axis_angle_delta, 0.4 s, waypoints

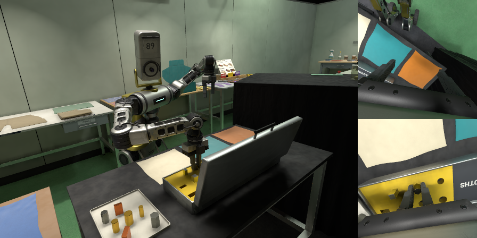R 466 -238 69, 1 0 -100, 39 92 0, 19. L 299 280 282, 0 0 -100, 0 100 0, 110. Base. Camera 855 -955 557, -52 80 -31, 85 53 -6

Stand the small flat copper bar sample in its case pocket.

right position: 0.0 0.0 0.4; gripper: 2.9
left position: -0.1 0.1 0.0
base: 0.0 0.0 0.0
